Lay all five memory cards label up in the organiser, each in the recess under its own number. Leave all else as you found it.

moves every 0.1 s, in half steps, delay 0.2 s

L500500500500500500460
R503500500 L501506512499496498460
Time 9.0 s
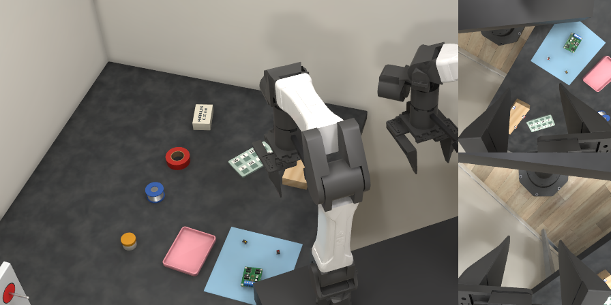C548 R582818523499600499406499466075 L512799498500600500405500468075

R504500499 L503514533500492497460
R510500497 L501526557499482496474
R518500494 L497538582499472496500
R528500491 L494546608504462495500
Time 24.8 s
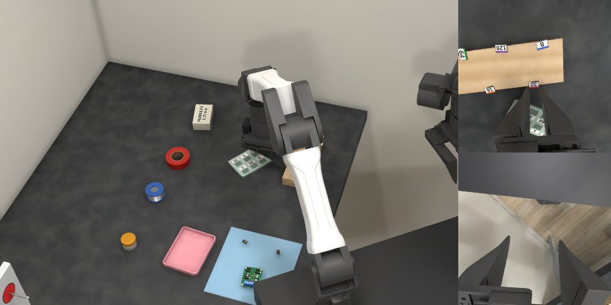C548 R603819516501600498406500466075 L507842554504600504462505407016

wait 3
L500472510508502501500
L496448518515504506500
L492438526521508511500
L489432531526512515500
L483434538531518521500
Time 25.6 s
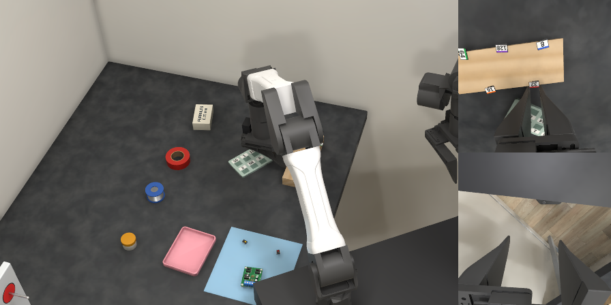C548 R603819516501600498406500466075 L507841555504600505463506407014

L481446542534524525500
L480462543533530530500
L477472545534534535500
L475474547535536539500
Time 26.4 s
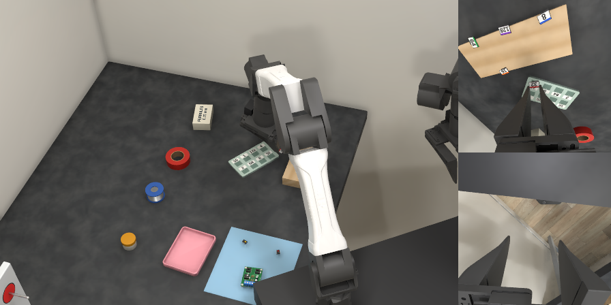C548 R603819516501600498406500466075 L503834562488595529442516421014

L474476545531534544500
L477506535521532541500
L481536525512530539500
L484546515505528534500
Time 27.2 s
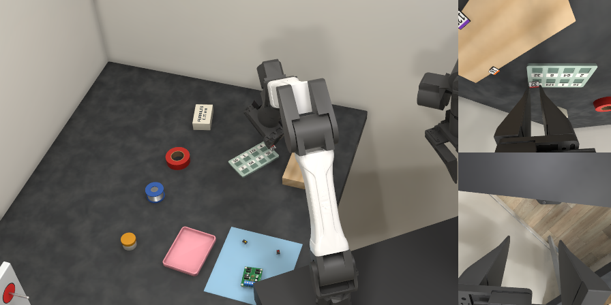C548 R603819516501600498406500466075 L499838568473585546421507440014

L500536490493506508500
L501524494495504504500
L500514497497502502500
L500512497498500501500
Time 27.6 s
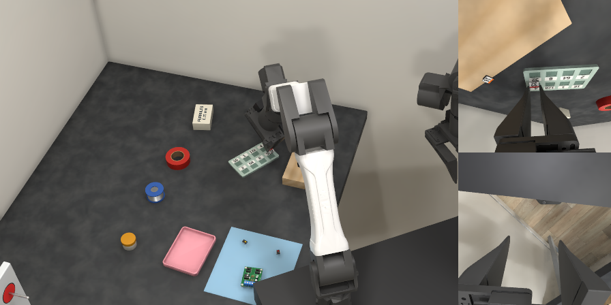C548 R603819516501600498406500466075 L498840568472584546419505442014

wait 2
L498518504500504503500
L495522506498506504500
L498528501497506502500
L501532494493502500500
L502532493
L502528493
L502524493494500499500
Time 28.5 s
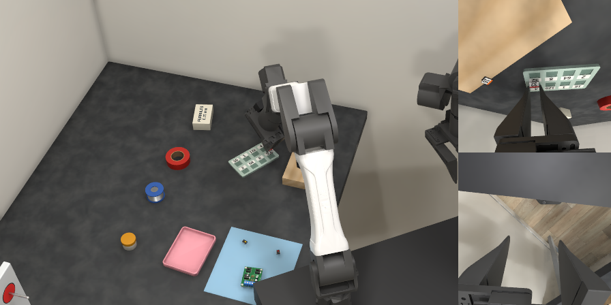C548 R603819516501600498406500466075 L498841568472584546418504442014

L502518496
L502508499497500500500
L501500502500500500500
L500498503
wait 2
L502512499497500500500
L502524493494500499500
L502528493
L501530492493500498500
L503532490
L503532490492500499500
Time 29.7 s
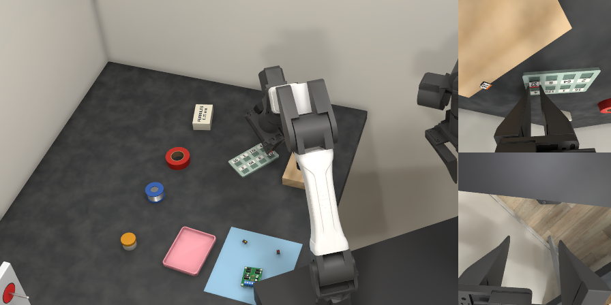C548 R603819516501600498406500466075 L498842567472585545418504442014

L504530492
hold
L502508499497500500500
L500494503500500500500
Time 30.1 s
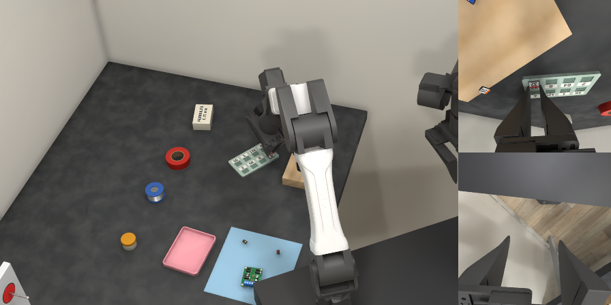C548 R603819516501600498406500466075 L498843567472585544418504442014

L499490506503500500500
hold
hold
L501492504503500500503
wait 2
L499486506
L499478508506500501500
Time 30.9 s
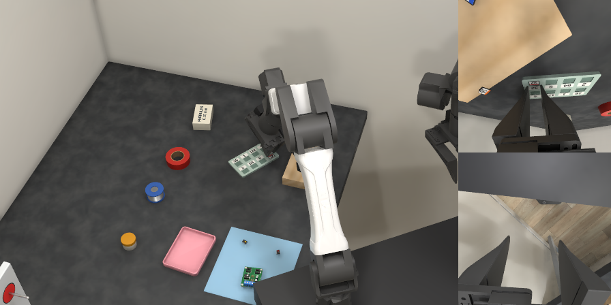C548 R603819516501600498406500466075 L498843567472585545419504442017

L497468512508500501500
L496458515511500502500
L498456517
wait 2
L498462514
L498462514508500501506
L496446518513500500500
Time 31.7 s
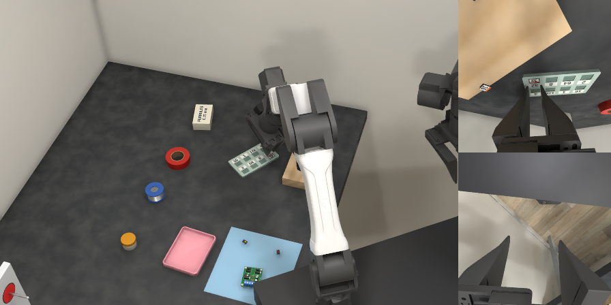C548 R603819516501600498406500466075 L498842567472585545419504442017

L496432521516498501500
L499442518512496496500
L504458515507492490500
L511470512501486482500
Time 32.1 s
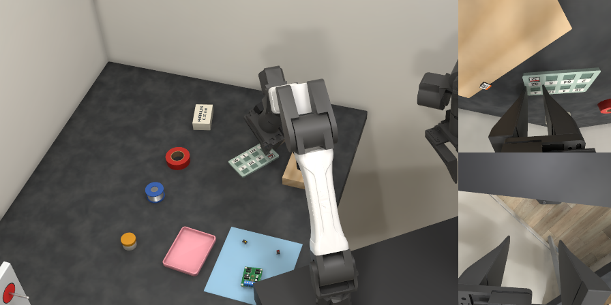C548 R603819516501600498406500466075 L498840568472584546419505442023

L520478510495480474500
L526482508490474467500
L531492504484468462500
L535510496476462458500
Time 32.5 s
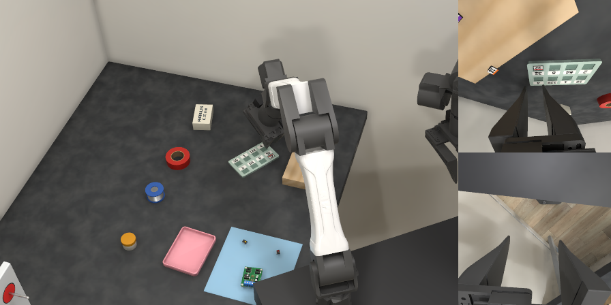C548 R603819516501600498406500466075 L499835570474584547421510439023

L539526485468460454500
L540534477464456452500
L541532471462454453500
L540528470461452455500
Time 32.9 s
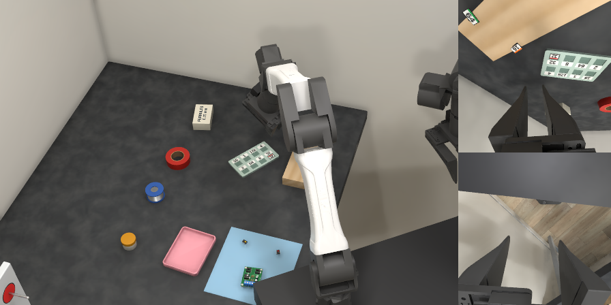C548 R603819516501600498406500466075 L502832574481589541432519429023

L540526470460452457500
L539526468460452460500
L537530467459452463500
L533532465462456466500
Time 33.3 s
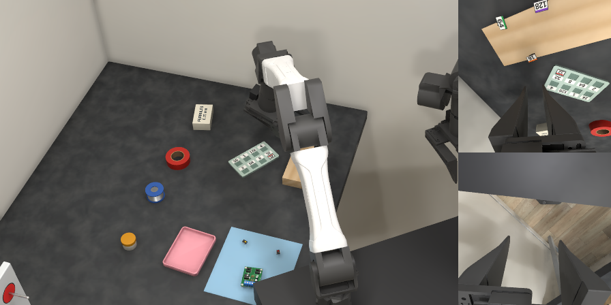C548 R603819516501600498406500466075 L507834574491596528449519416023

L527534469465462471500
L519532475471470479500
L514528482478478484500
L508522487
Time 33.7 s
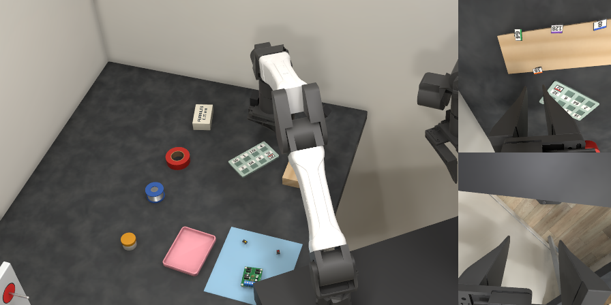C548 R603819516501600498406500466075 L511837572500599514466513407023

hold
L502512496495494496500
L502510499499498498500
L501508502
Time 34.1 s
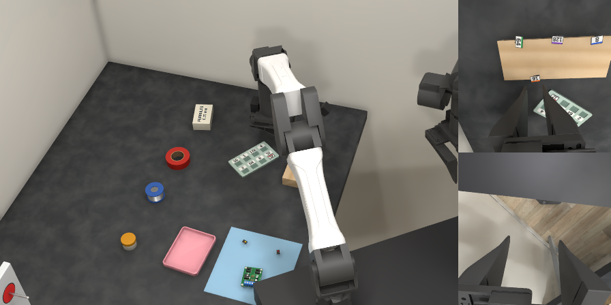C548 R603819516501600498406500466075 L512838570502600508472509404023

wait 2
L505524504499500496500
L506536505
L504542499495500496500
L503548490490500497500
L503546488
L503538490
L502526493
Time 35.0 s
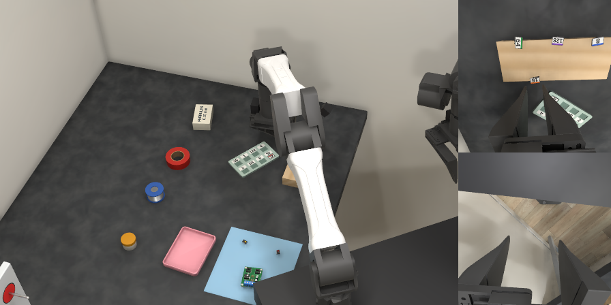C548 R603819516501600498406500466075 L512841570503600507472507404023

L502520496
L502510499499500498500
L501500502500500500500
L500498503
L500498503
L500498503502500499500
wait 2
L496502508504500502500
L496504511
L506502508505500496500
L516498505503500490500
L518498504502500489500
hold
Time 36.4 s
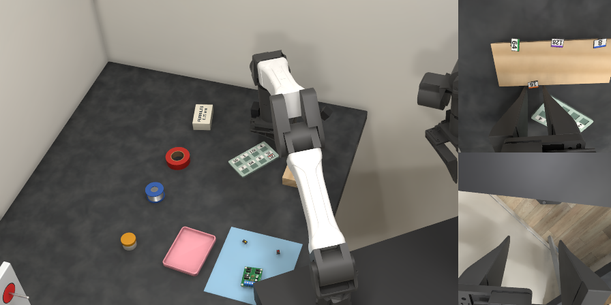C548 R603819516501600498406500466075 L512842570503600507472507404023

L510500500500500493500
L506500501499500496500
L504502499
hold
hold
L506502501500500497493
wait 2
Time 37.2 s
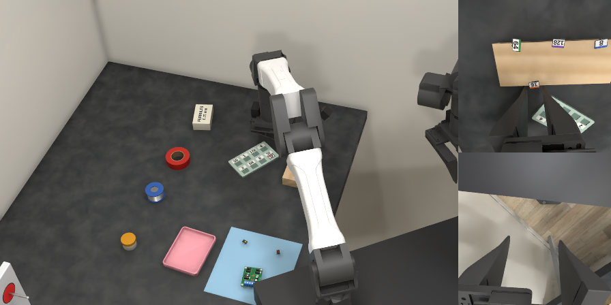C548 R603819516501600498406500466075 L512842570503600507472507404016

hold
L504502499499500496497
hold
hold
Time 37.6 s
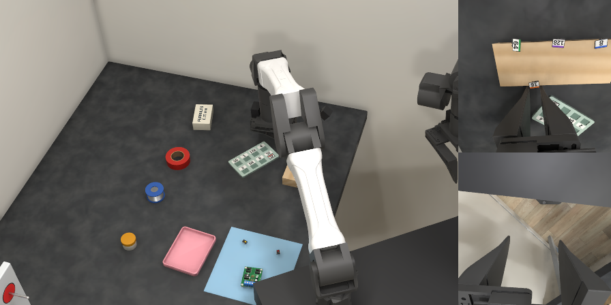C548 R603819516501600498406500466075 L512842570503600507472507404014

hold
L497470510508500501500
L489444518516502505500
L478432524522504509500
L465426527527508512500
L454426532533516517500
L440436533537522522500
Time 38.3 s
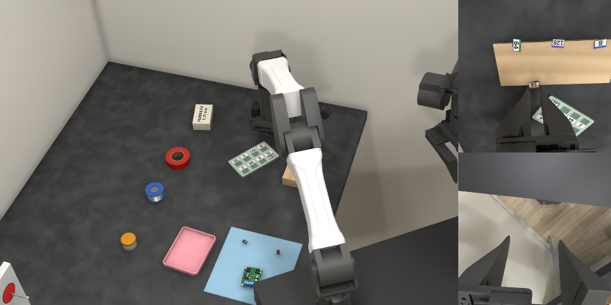C548 R603819516501600498406500466075 L512839571503600509471510405014

L428450527539528528500
L418462524538534534500
L413466521539538538500
L410464521540540543500
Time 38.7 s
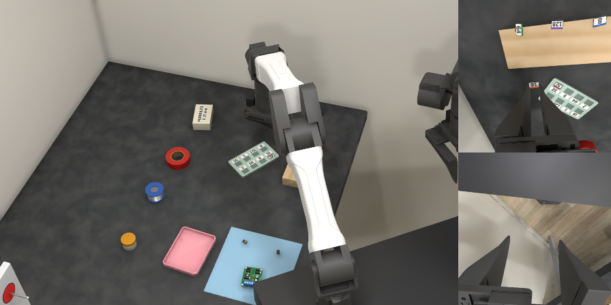C548 R603819516501600498406500466075 L506834573497598522462519410014

L407460520541542544500
L408458517539540548500
L406456516537540549500
L406458511534538552500
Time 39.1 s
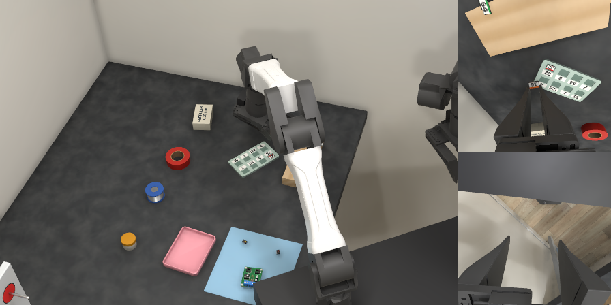C548 R603819516501600498406500466075 L496834572488593534445522420014

L406464506530536553500
L408472497527534552500
L413482488522532551500
L418492482517530549500
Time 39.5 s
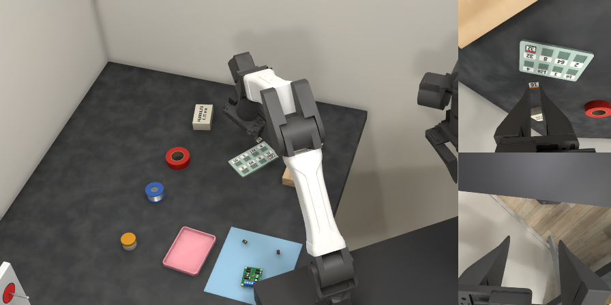C548 R603819516501600498406500466075 L487833570479586546429518432014

L429500479511526544500
L441506479508522537500
L456522478502516529500
L467534477497512520500
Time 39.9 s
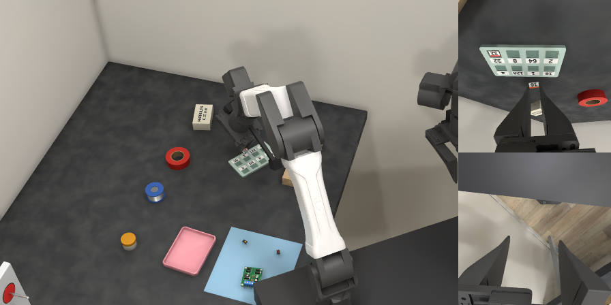C548 R603819516501600498406500466075 L479838565471582550419508441014

L477526483497508512500
L483516491
L490506497499502506500
L497500502501500502500
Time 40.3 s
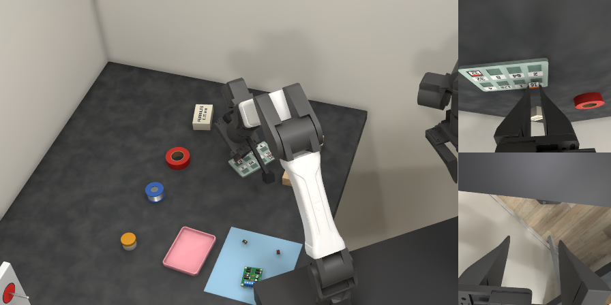C548 R603819516501600498406500466075 L477841562469581550416502445014

L498500501
hold
L498500501
hold
L497500500
L492500496498498504500
L488500494498494507500
L490500497498496504500
L496500498500498503500
L498500501500500500500
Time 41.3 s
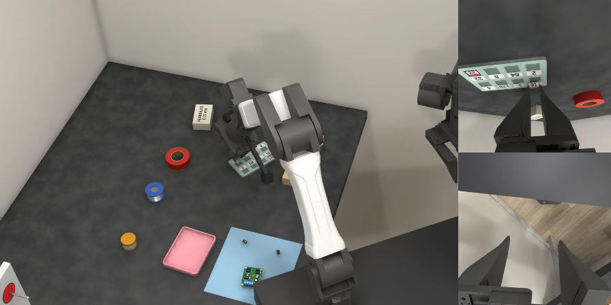C548 R603819516501600498406500466075 L476841562468580550416501445014

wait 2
L500512497497500500500
L504522495496500498500
L504524495
L504526492495500496500
L504528492
L504530492493500498500
L506532491
hold
L500510497497500500500
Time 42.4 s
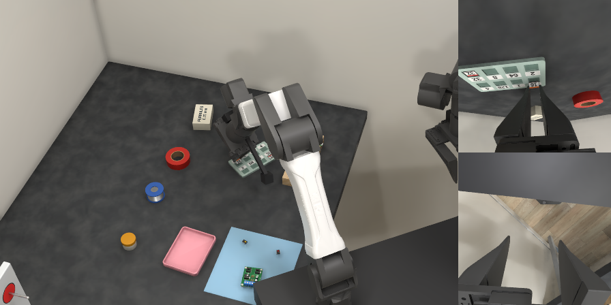C548 R603819516501600498406500466075 L477842562468581550416501445014

L498492501500500500500
L498488504503500500500
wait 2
L498490504503500500503
hold
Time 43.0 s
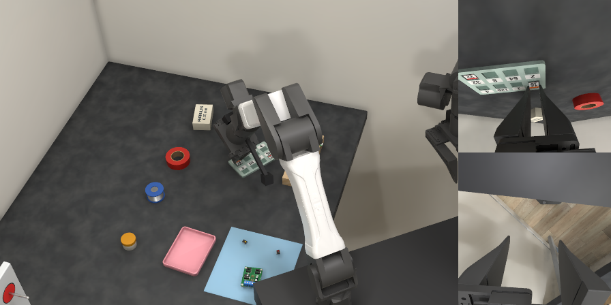C548 R603819516501600498406500466075 L477842562469581550416501445014

hold
L499484506
L499476508506500501500
L497466512507500502500
L495456514511500504500
L495454514
L495454514
hold
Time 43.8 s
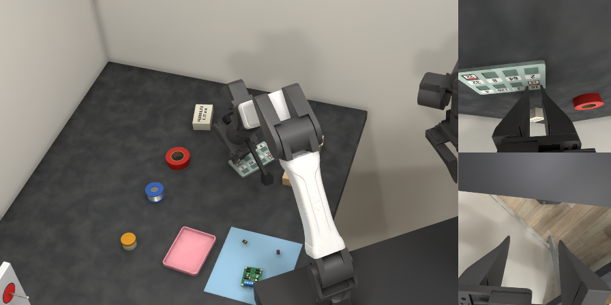C548 R603819516501600498406500466075 L477842562469581550416501445017

hold
L496448515511500504505
L499428518515498506500
L510414523516492505500
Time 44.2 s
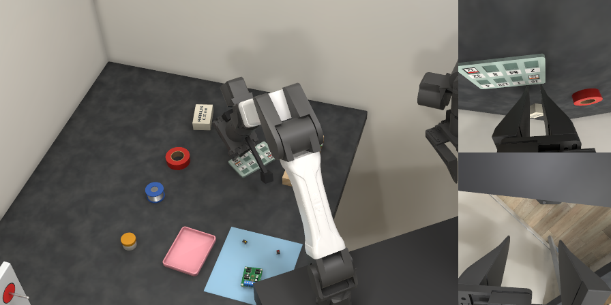C548 R603819516501600498406500466075 L476840563468580551416502445017

L523408523516484505500
L549422518513474500500
L576446510506464495500
L601466501504454492500
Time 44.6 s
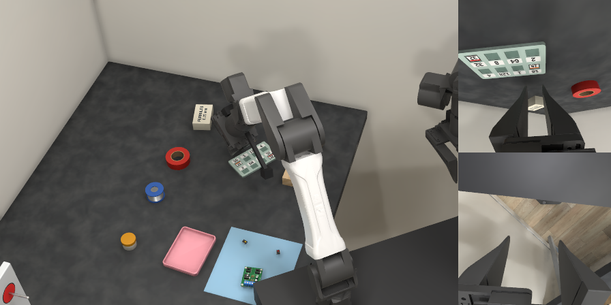C548 R603819516501600498406500466075 L477833565466576555417503444022

L616478495501444492500
L623478487505438494500
L624478481506434498500
L618490473508434504500
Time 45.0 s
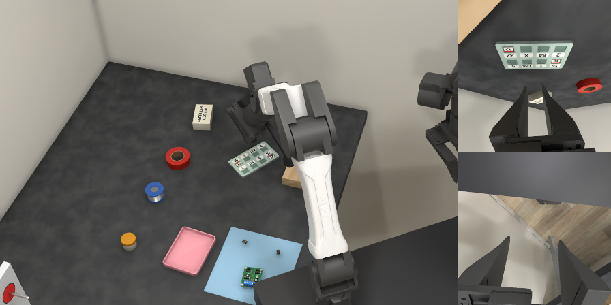C548 R603819516501600498406500466075 L492831566461578549426506433022

L609506465507434510500
L597510462511438514500
L584510461515444519500
L568514464513452520500
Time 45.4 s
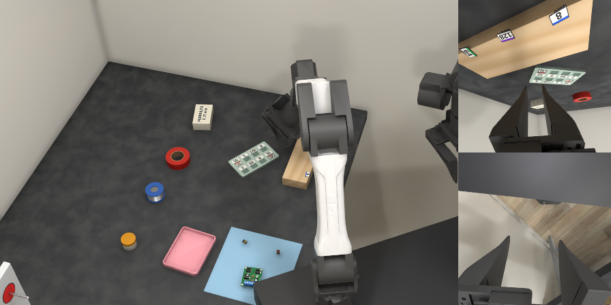C548 R603819516501600498406500466075 L513833564452578540443507418022

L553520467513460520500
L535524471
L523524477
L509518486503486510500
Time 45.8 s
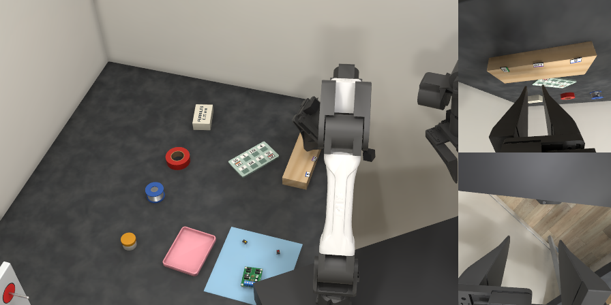C548 R603819516501600498406500466075 L526834560441573535458509410022

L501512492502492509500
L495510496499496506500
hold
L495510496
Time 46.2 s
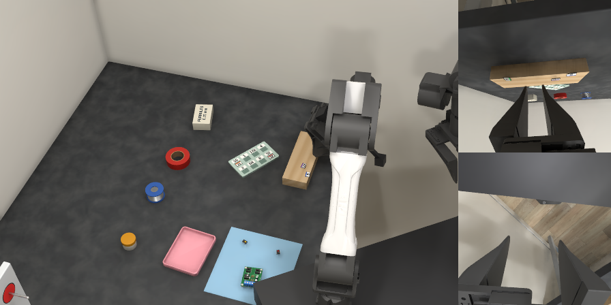C548 R603819516501600498406500466075 L528835558437570533463510408022

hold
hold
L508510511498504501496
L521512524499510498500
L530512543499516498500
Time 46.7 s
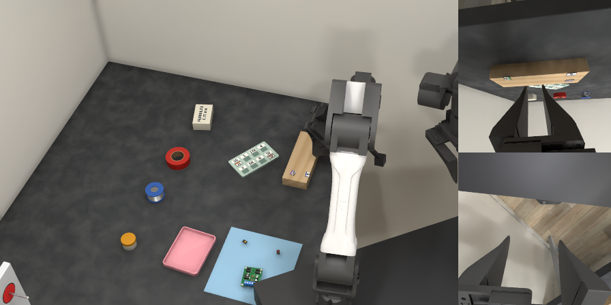C548 R603819516501600498406500466075 L528835558437570533463510408022

L536510558499520498500
L542510566499522498500
L542512566500522500500
L537514552499520498500
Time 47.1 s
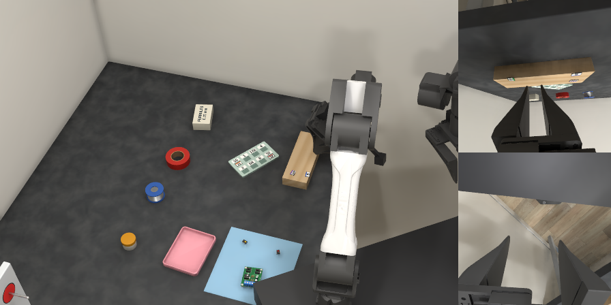C548 R603819516501600498406500466075 L530836562438570535459510409018

L531518537497516500500
L523520523
L516518515
L509512508497504500500
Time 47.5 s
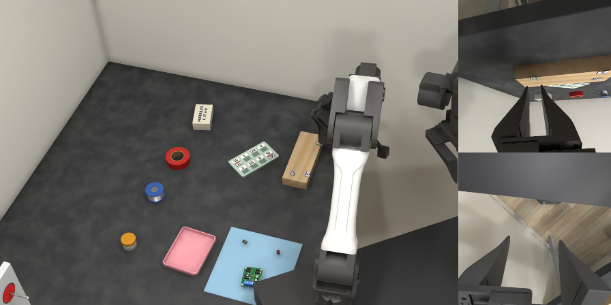C548 R603819516501600498406500466075 L533836569440570540453510412018

L502508503498502501500
L502506503
L502506503500500500500
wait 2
L499518496496500501500
L497530492492500503500
L497536490491500502500
L496540488490500503500
L496540488
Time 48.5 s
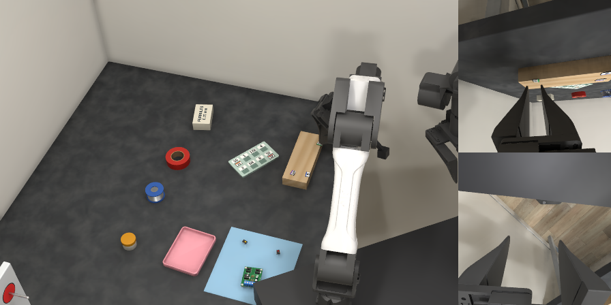C548 R603819516501600498406500466075 L533837569440570540453509412018

L497534490
L497530490492500503500
L498528491
L497532490491500502500
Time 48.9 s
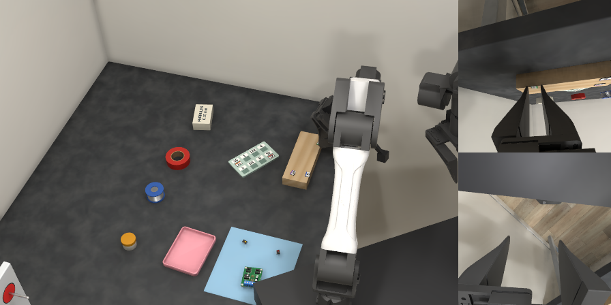C548 R603819516501600498406500466075 L533840568440570538453507412018

hold
L498510497498500501500
L502490503502500499500
L501488504503500500500
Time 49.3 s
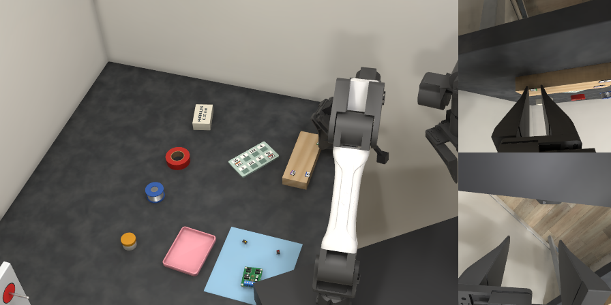C548 R603819516501600498406500466075 L533840568440570537453506412018

L501488504
hold
hold
L499506498498500501500
L498520494494500502500
L498526491
L498528491
L497530490492500503500
L497534490
hold
L496530491
L498510497498500501500
L500490503503500500500
L501488504
L501488504
hold
hold
L499506498498500501500
L498520494496500501500
L497526492494500502500
L498528491
L497530490492500503500
L497532490
hold
L496528491
L498510497498500501500
L500490503503500500500
L501486504
hold
hold
L499506498498500501500
L498520494496500501500
L497526492494500502500
L498528491
L497530490492500503500
L497532490
hold
L496528491
L498510497498500501500
L500490503503500500500
L501486504
hold
hold
L500504507501504502500
L500518507497506502500
L500524503495504504500
L499526498494502502500
L499528496
hold
L500508503498500501500
L502490509503500500500
L500486510504500499500
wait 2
L502488509504500499494
hold
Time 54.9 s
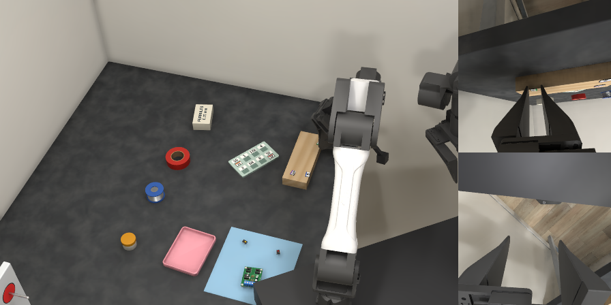C548 R603819516501600498406500466075 L532840568440570537452505412018

hold
hold
L503488510504500499497
hold
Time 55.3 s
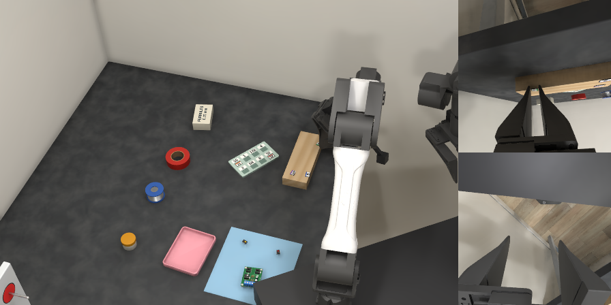C548 R603819516501600498406500466075 L532840568440570537452505412013

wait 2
L501472512506500498500
L501456514508502497500
L498446514506504495500
L498440514504510495500
L494438512497516492500
L488440507491522492500
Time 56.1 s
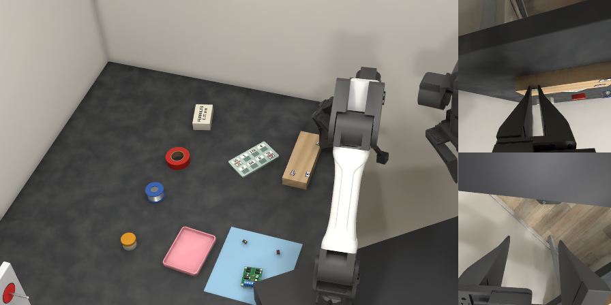C548 R603819516501600498406500466075 L532839568440570538451506413010

L480448503482530493500
L474454499478536494500
L472456496474542495500
L474458495472546493500
